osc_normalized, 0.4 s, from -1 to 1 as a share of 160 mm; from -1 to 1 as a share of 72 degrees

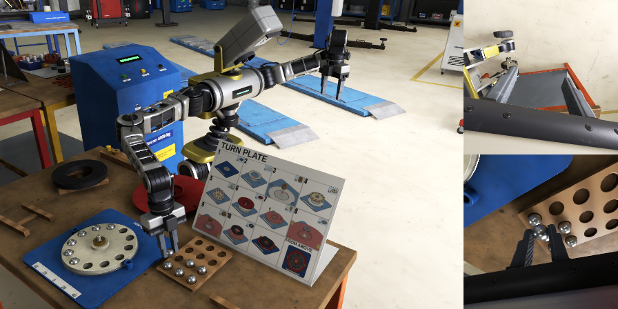R 402 -630 65, 18 -3 -98, 14 99 0, 23. L 390 200 317, 0 0 -100, 97 -25 0, 70. Base. Camera 1100 -1151 793, -60 66 -45, 74 68 1

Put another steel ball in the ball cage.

[-0.491, -0.547, 0.031, -0.026, -0.093, -0.191, 0.68, 0.000, 0.000, 0.000, 0.000, 0.000, 0.000, -0.28, 0.000, 0.000, 0.000]
